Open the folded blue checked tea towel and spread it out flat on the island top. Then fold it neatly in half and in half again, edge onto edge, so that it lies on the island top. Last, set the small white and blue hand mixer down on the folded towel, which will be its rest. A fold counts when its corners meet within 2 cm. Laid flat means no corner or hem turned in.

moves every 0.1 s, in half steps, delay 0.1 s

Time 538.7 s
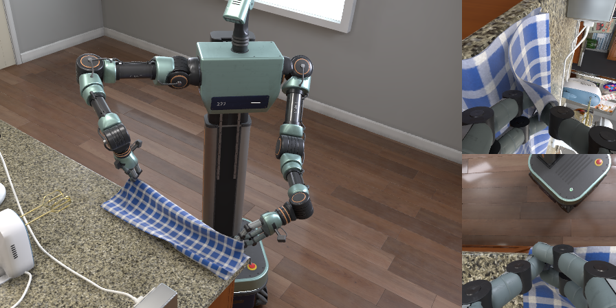C534 R427766597509593536584512447000t500496645i512503647m488508647e387686643 L525774526414534462473406477000t500506646i512495649m488502646e574750629

R499494503 L502496499
hold
hold
R503498505
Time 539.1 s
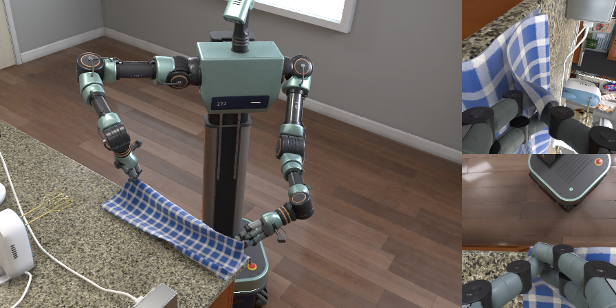C534 R427765596509593535584512447000t500496645i512503647m488508647e387685643 L525773526414534462473406477000t500506646i512495649m488502646e574749628

L502498504
hold
hold
hold
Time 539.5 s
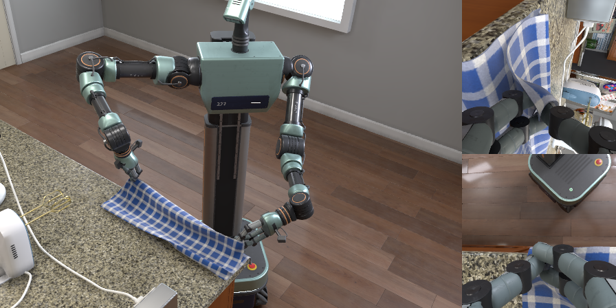C534 R427766596509593536584512447000t500496645i512503647m488508647e388684642 L525774526414534462473406477000t500506646i512495649m488502646e574749628

hold
R497484499496502502500
R497472495
R498466496496500502500
R501464502497498504500
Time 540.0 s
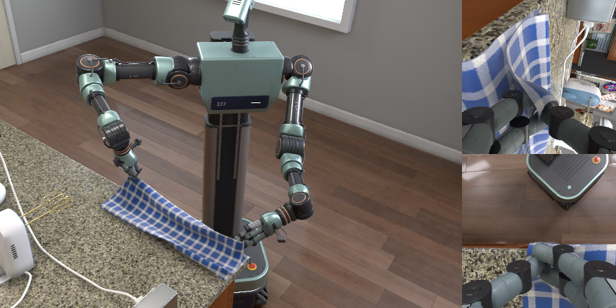C534 R426762595509594534584512446000t500496645i512503647m488508647e387687644 L525774526414534462473406477000t500506646i512495649m488502646e574749628

R506468508500498504500
R507478514
R510498520504500500500
R511516523505500497500
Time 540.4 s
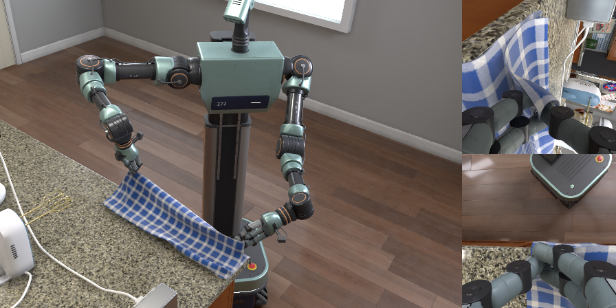C534 R428757596506594534584513447000t500496645i512503647m488508647e387687645 L525774526414534462473406477000t500506646i512495649m488502646e574749628

R510526524505500497500
R511528523504500498500e501508497
R510528522504500498500e501502502
R510528520e501498497
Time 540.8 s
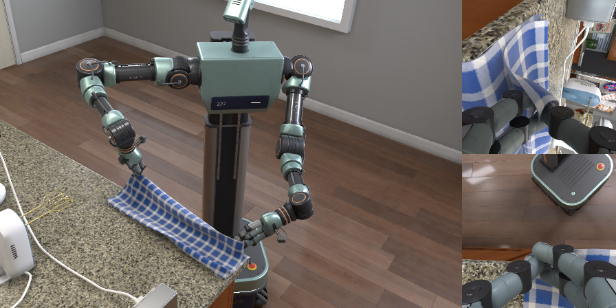C534 R430763600508592538584514448000t500496645i512503647m488508647e386691645 L525774526414534462473407477000t500506646i512495649m488502646e574749628

R509528518501502497500e501504497
R507522514501502497500e501498497
R503512510
R501502506
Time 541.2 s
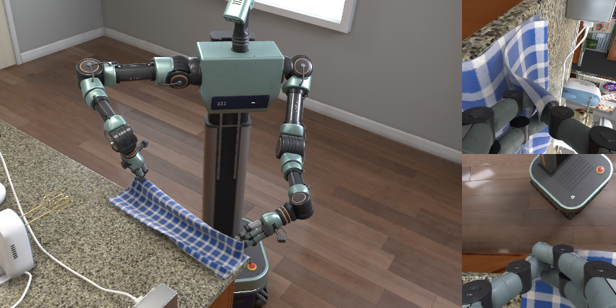C534 R432769602510592539584513447000t500496645i512503647m488508647e386691645 L525774526414534462473406477000t500506646i512495649m488502646e574749628

Re503494496
R501496506500500500500
hold
R500498504
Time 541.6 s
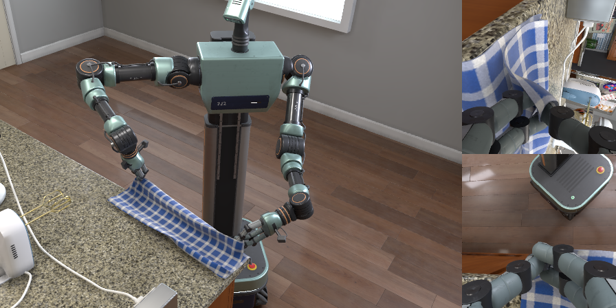C534 R432769603510592539584513447000t500496645i512503647m488508647e386691645 L525774526414534462473406477000t500506646i512495649m488502646e574749628

hold
hold
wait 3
R495484494495498504500 L498488496501500502500
R488470484493496508500 L495476489504498505500
